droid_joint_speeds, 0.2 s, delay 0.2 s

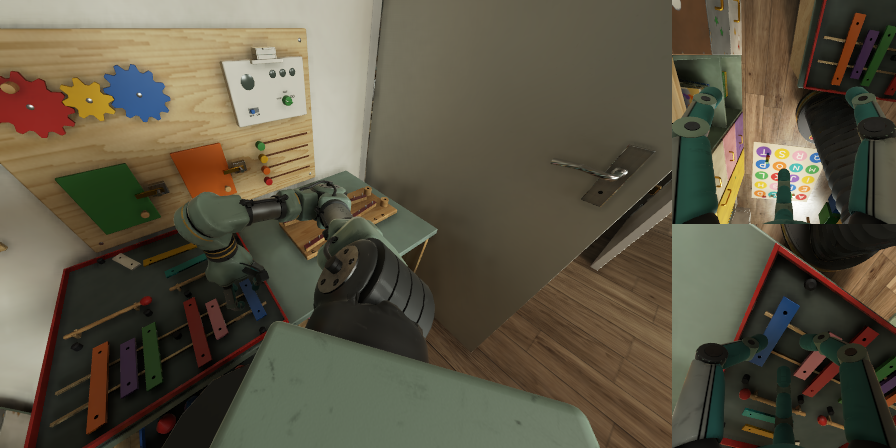R joints 43 61 -39 133 134 -140 63, 348 -312 84, 0 1 -100, 63 78 0, 43, tips 0 -30 147, 25 14 147, -25 14 147. L joints 113 19 -103 70 -106 113 -78, 578 117 274, 0 0 -100, 0 -100 0, 142, tips 0 82 147, 71 -41 147, -71 -41 147. Torso joints 234. Base. Head -75 41. Camera 48 -82 577, 20 -72 -66, -96 -27 0

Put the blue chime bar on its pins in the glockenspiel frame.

[-0.49, -0.06, 0.23, -0.03, -0.41, 0.10, -0.25, 0.70, 0.000, 0.000, 0.000, 0.000, 0.000, 0.000, 0.000, 0.000, 0.000, 0.00, 0.00, 0.00, 0.00, 0.00, 0.00, 0.00, 0.00, 0.000, 0.000, 0.000, 0.000, 0.000, 0.000, 0.000, 0.000, 0.000, 0.000, 0.000, 0.000, 0.00, 0.00, 0.00]
